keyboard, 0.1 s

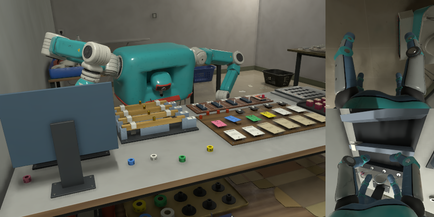R -292 305 842, -36 93 -12, 84 26 -47, 60, tips 0 -37 123, 37 0 123, 0 37 123, -37 0 123. L 346 696 1582, 0 100 0, -46 0 -89, 126, tips 0 73 123, 73 0 123, 0 -73 123, -73 0 123. Base. Camera 1241, -1 33 94, 100 4 0

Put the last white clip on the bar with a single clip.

R> a27 f1 s4 j1
